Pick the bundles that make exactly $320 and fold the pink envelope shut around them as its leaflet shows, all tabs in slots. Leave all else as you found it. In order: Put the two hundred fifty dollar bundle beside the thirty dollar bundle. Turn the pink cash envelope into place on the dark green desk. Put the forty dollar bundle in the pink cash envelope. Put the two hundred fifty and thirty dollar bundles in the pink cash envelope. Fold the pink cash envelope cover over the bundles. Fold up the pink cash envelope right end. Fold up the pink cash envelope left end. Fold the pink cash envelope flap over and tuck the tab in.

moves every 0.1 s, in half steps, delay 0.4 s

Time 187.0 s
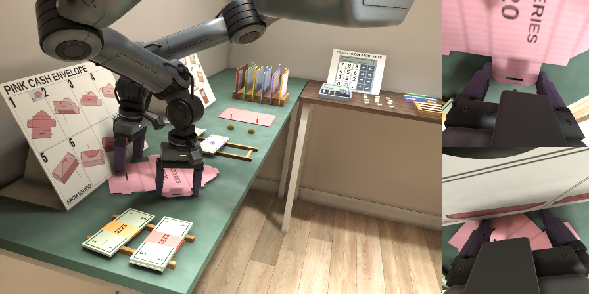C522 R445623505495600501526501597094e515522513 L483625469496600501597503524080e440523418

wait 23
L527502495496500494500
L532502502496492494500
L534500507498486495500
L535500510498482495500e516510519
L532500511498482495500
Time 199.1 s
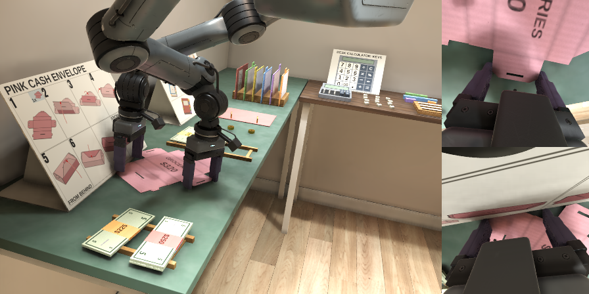C522 R445623504495600500525501597094e515522513 L496625487495600500574504568080e456530434

hold
L546502491
hold
hold
hold
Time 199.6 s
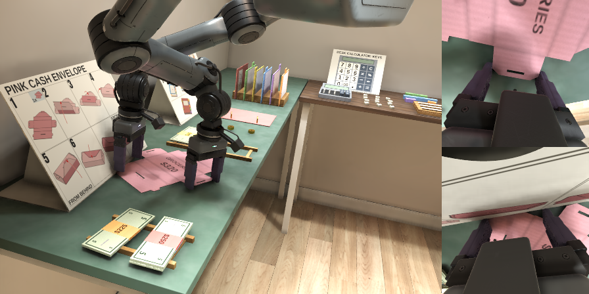C522 R445623504495600500525501597094e515522513 L498625487494600500573504568079e457531434

hold
hold
hold
hold
hold
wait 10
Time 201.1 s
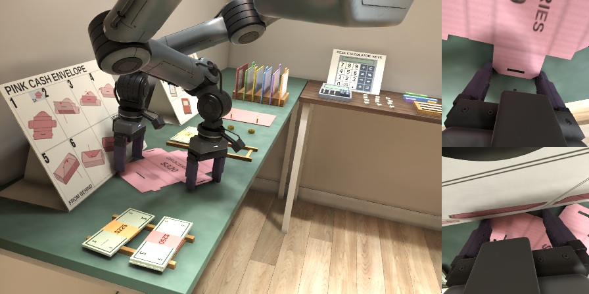C522 R445623504495600500525501597094e515522513 L498625487494600500573504568079e457531434

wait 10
R491506505 L528500491
R493504505 L520500492
R496504505 L509500491497502492500
R496504505 L499500493499504493500
R496504503 L490500493
L486500493499504497500
L483502485500508500500
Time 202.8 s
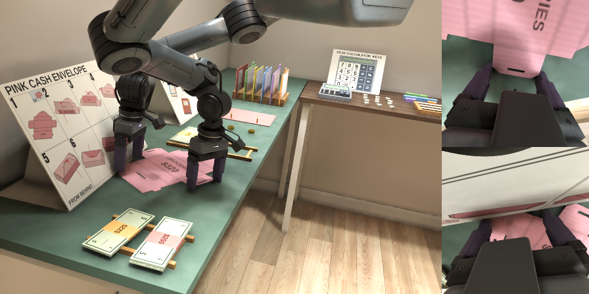C522 R445623504495600500525501597094e516522514 L499625486496600500574503568079e456531434

L483502474500512500500
L485500471500514500500
L487502472500514500500
L486502473500512500500e480490486
L490502475498510499515
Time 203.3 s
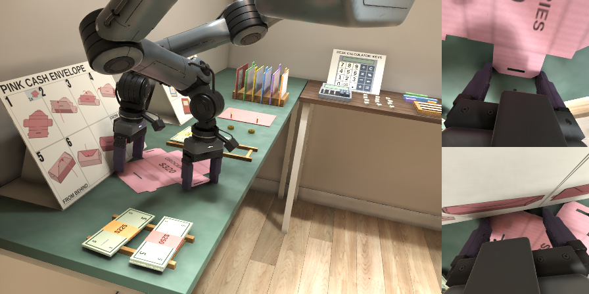C522 R445623505493600502528500596094e516522514 L496625484499600499577501564079e453530431

L493500486498506499500
hold
L501502498
L499500502500500500500
L494500508
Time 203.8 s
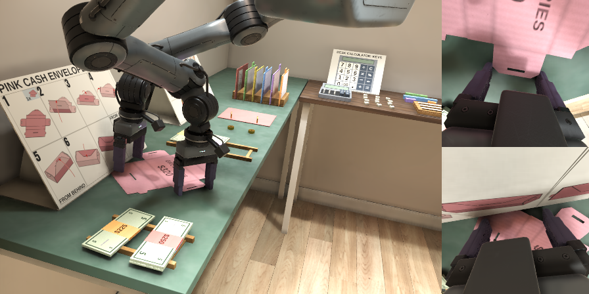C522 R445623505493600502528500596094e516523514 L492625477499600500584501554079e447528425

L489500519
L487498523
L488498521
L491504514
L495508506
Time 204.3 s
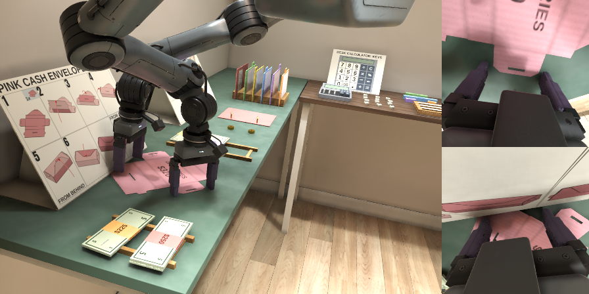C522 R445623505493600502528500596094e516523514 L492625476499600499585501553094e447528425

hold
hold
hold
L500504500499500502460
L500504500499500502460
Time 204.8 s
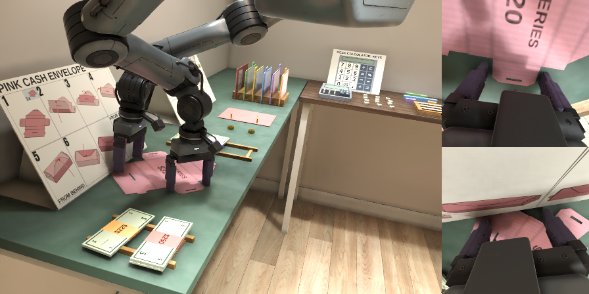C522 R445623505493600502528500596094e516523514 L489626481499600499585501553094e448527428

L498504499499500502460
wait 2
L498504499499498502460
L495504496499498502490
L495504497499500502490
L495504497499500502490
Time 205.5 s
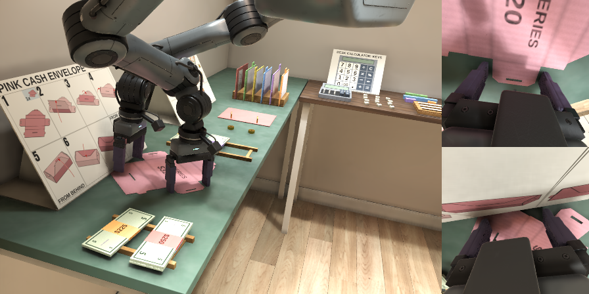C522 R445623505493600502528500596094e516523514 L489626481500600500585500552086e447527427

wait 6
R497500501
hold
hold
hold
hold
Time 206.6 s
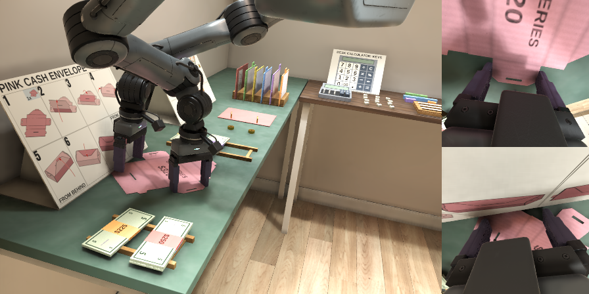C522 R445623505493600502528500596094e516523514 L489626481500600500585500553079e448527427

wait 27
R500498504492502498500
R502498510485504495500
R501500512485506495500
R500502504487504496500
R503504504492502498500
R500508500
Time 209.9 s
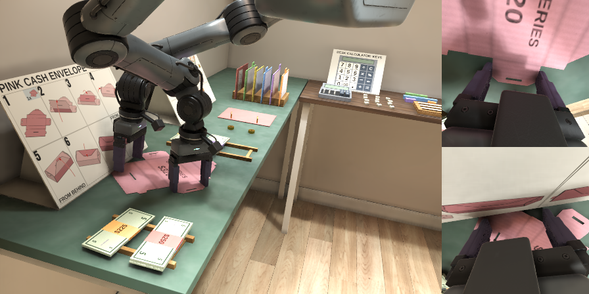C522 R445623505494600500529502596094e516522514 L489626481500600500585500553079e448527427

R502510501
R499508497
R499510497
hold
hold
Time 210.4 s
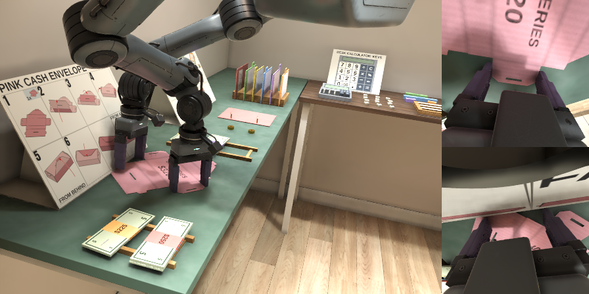C522 R445624507497599490532510594094e512519510 L489626481500600500585500553079e447527427

hold
hold
hold
hold
L501502503499496502500
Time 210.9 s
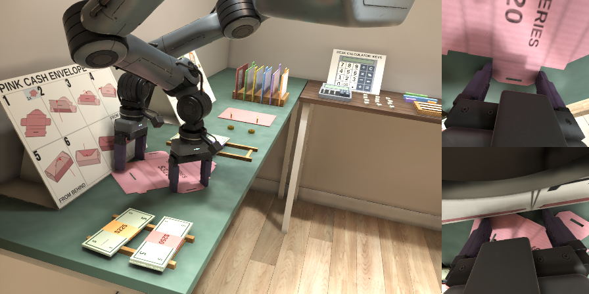C522 R445625507498600492532508594093e511518507 L489626481500600500585500553079e447527427

L506502510499492502500
L511502514499488502500
L513500515499488502500
L514500513500488500500
L515500511500488500500
L516498512500488500500
L519498511499488497500
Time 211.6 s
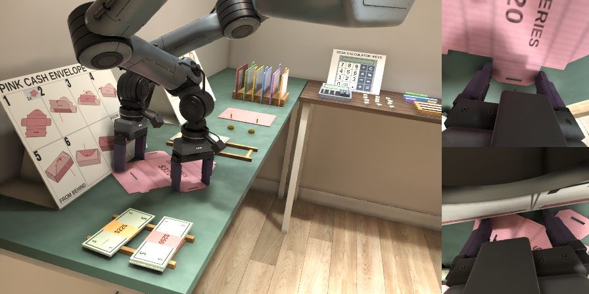C522 R445625507498600493533508594093e511518507 L490626483499600499582501557079e449528429

L517500510499490497500
L505500504500494500460
L502500501500496500460
L498500499500498500460
hold
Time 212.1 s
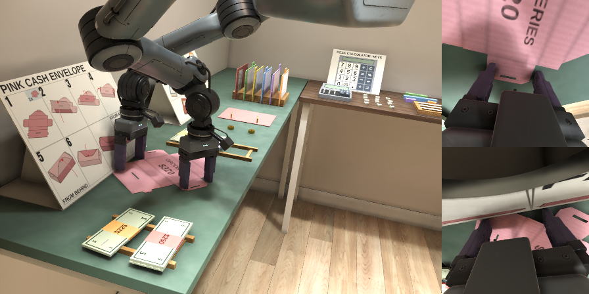C522 R445625507498600492532508594093e511518508 L494625487499600499576501565069e453529432

R498500499500500500500 L498500499500500500460
L499500497500500500460
L499500497500500500470
hold
R500500500
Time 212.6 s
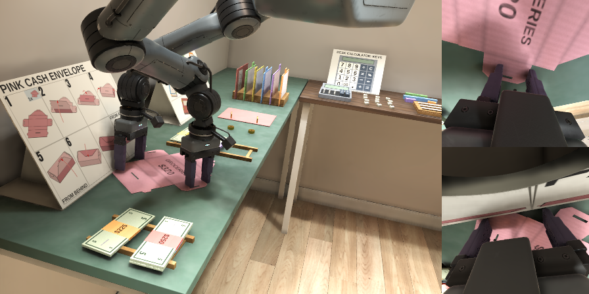C522 R445625507498600493532508594093e511518507 L494625487499600499575501566037e454529432

hold
hold
hold
hold
hold
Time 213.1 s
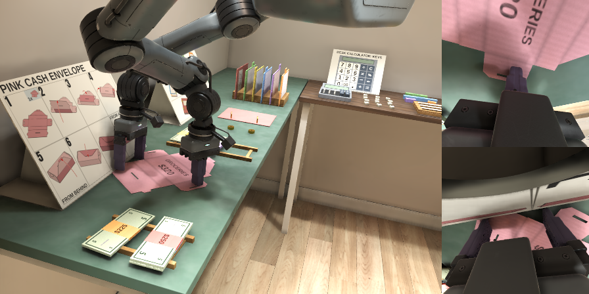C522 R445625507498600492532508594094e510518507 L494625487499600499575501566000e453529432

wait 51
L492498498500506500540
L484498497500512500540
L481498493501512498540
L486496493501512498540
R500502500 L491498496500508500540
R501506498497500501500 L497500501500502500540
R501508498e501504498 L500504500500500500540
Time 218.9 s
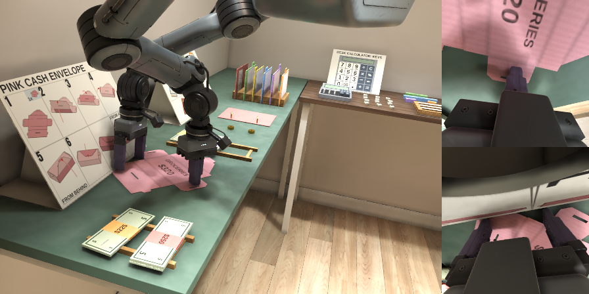C522 R445625507498600492532508594094e511518507 L492625487500600499578501562003e452529432

R501510498495500502500e503504499 L500508500500500500540
Re503504499 L501510498
L500510500
hold
L499506497500500500460
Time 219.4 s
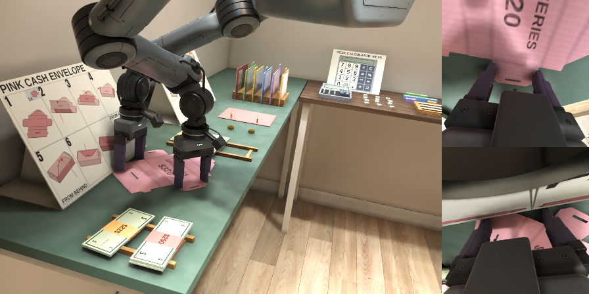C522 R445625507498600492532508594094e510518507 L490625486500600499581500558075e450528430

L499506497500500500460
L499506497500500500460
hold
hold
L499508497497500501460
L502506501500500500490
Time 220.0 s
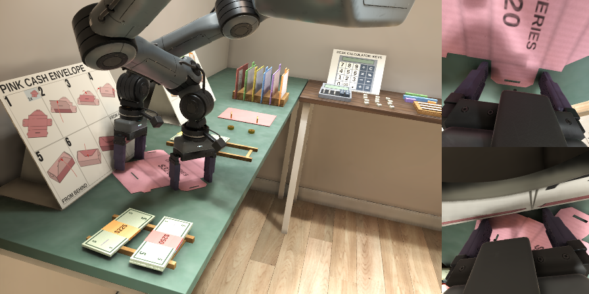C522 R445625507498600492533508594093e510517506 L491626486500600500581500558093e451528430

L503506499500500500490
L503506499500500500490
hold
hold
hold
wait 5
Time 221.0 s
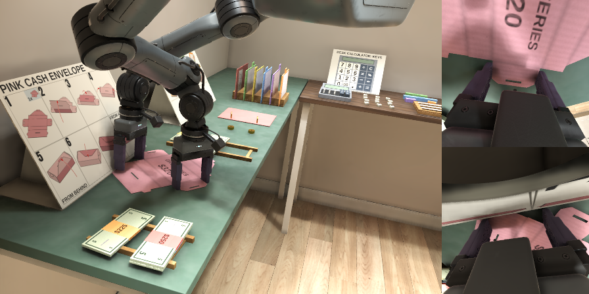C522 R445625507498600492532508594094e510518506 L490626486500600500581500559079e450528430

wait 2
L504506500500498500500
L508506502
L510506503500496500500
L513506504
L515504505500494500500
L519504507500492500500
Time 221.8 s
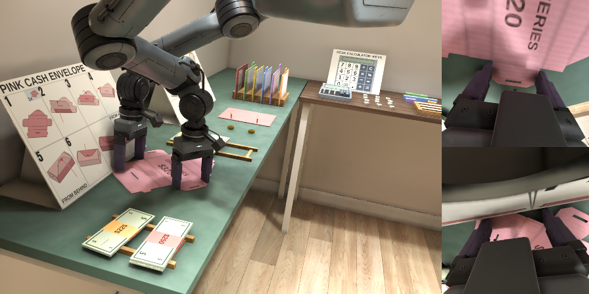C522 R445625507498600492533508594094e510518506 L490626486500600500581500559079e450528430

L521504508
L523504509501492498500
L523504509
L524506509499492497500
L524506509
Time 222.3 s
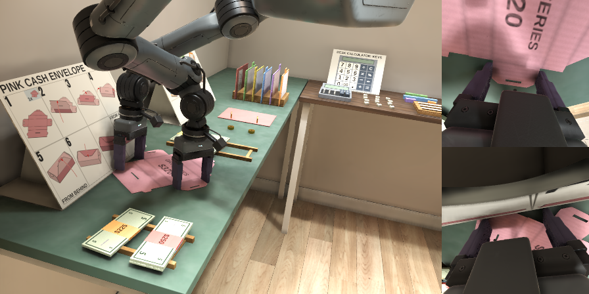C522 R445625507498600492532508594094e510518506 L490626486499600500580501560079e451529431

L526506510501492498500
L528506511502492496500
R499512497 L530506512502492496500
L532506513502492496500
L530506512501492498500
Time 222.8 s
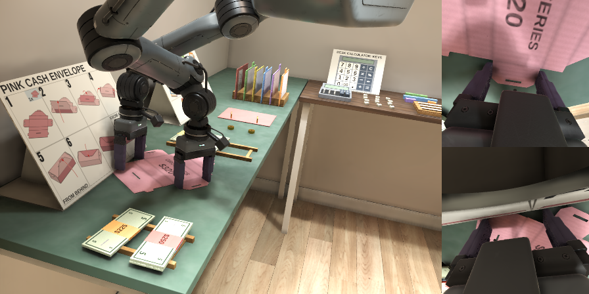C522 R445625507499600491531509595094e510518507 L491626487499600499578502562079e453529432

L532506513
L533506514502492496500
L535506515502490496500
L535506515
L534506512
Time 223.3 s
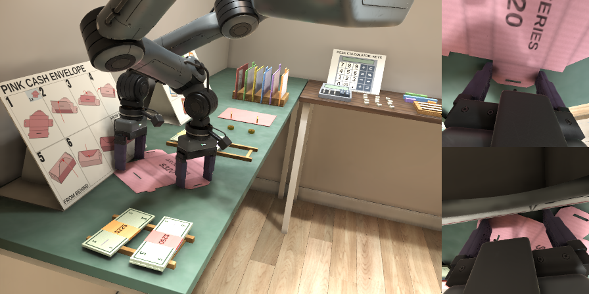C522 R445625507499600491530509595094e510517507 L492626488498600499576502564079e454529433

hold
hold
hold
hold
hold
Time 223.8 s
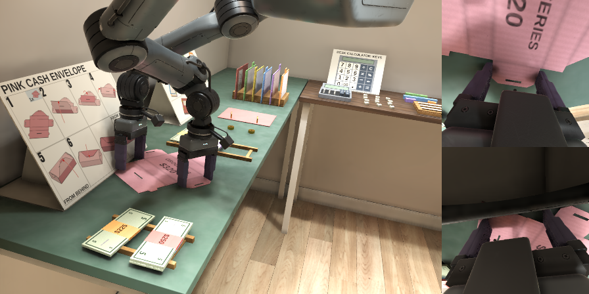C522 R446625507499600491529509595094e510517507 L493625489498600499575502566079e455530434

hold
L531506508
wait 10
L531506508
L532506511501494494500
L533506514
L535504515502494496500
L536504517
L538504518503492495500
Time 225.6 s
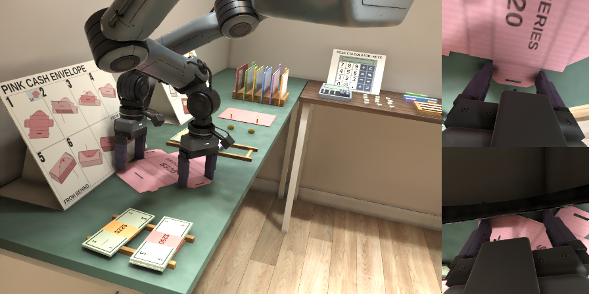C522 R446625507499600491529509595094e510517507 L493626490498600499574502567079e455530434

L539504521
L539504521
hold
hold
hold
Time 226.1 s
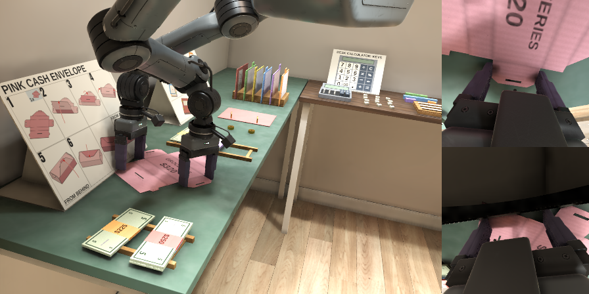C522 R446625507499600491529509595094e510517507 L494625490497600498573503568079e456530435

hold
hold
L536504517
hold
hold
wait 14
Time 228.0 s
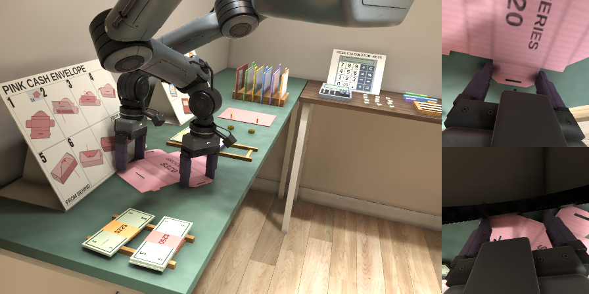C522 R446625507499600490528509596094e510517507 L494625491497600498573503569079e457530436

hold
hold
hold
hold
hold
hold
hold
hold
hold
hold
L533504514
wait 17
L532504511503498495500
hold
hold
hold
L532504511
L537504511
L540504510
L541504511
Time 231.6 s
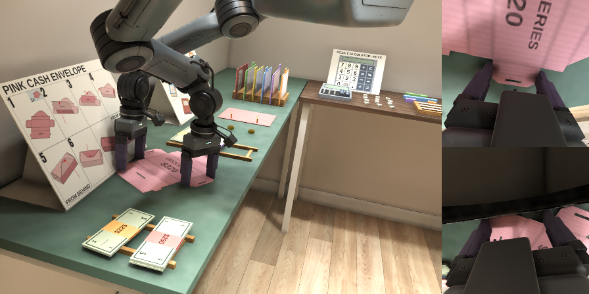C522 R446624507499600490528510596094e510517507 L495625492498600499572503569079e457530436

L544504510
L547504509
L548504510
L528506502499498497460
L507504499500498500460
R499500497500500500500 L499500497500500500460
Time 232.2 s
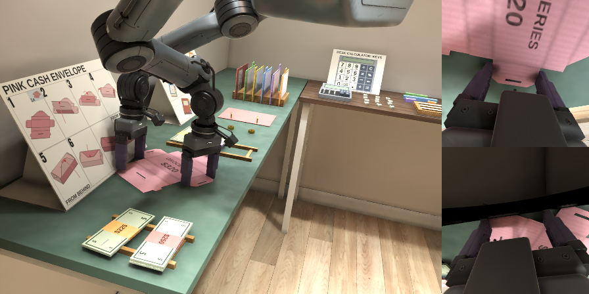C522 R446624507499600490528510596094e510517507 L495625492496600499572503570079e458530436

hold
L496500500500500500460
L501500503500500500460
L500500500500500500468
hold
